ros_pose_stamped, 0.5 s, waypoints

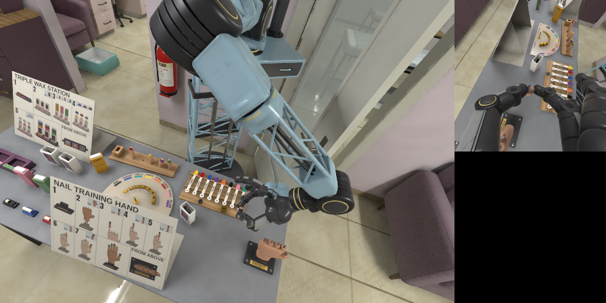R 595 -162 267, -34 -56 -76, -89 44 8, 8, tips 0 -16 175, 30 95 176, 0 15 178, -30 95 176. Base. Camera 819 -395 884, -57 33 -76, 33 93 15
pose: {position: {x: 0.5948, y: -0.1618, z: 0.2675}, orientation: {x: 0.507, y: -0.788, z: 0.152, w: 0.314}}
gripper: {position: 0.0078}
thumb: {thumb_x: 0.0000, thumb_y: -0.0162, thumb_z: 0.1747}
index: {index_x: 0.0303, index_y: 0.0952, index_z: 0.1758}
middle: {middle_x: 0.0000, middle_y: 0.0149, middle_z: 0.1776}
ring: {ring_x: -0.0303, ring_y: 0.0948, ring_z: 0.1760}
base: {forward: 0.0000, left: 0.0000, turn_left: 0.000}

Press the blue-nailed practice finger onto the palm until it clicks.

pose: {position: {x: 0.6798, y: -0.0972, z: 0.2570}, orientation: {x: 0.506, y: -0.788, z: 0.152, w: 0.315}}
gripper: {position: 0.0000}
thumb: {thumb_x: 0.0000, thumb_y: 0.0026, thumb_z: 0.1655}
index: {index_x: 0.0303, index_y: 0.0955, index_z: 0.1757}
middle: {middle_x: 0.0000, middle_y: -0.0165, middle_z: 0.1611}
ring: {ring_x: -0.0303, ring_y: 0.0945, ring_z: 0.1761}
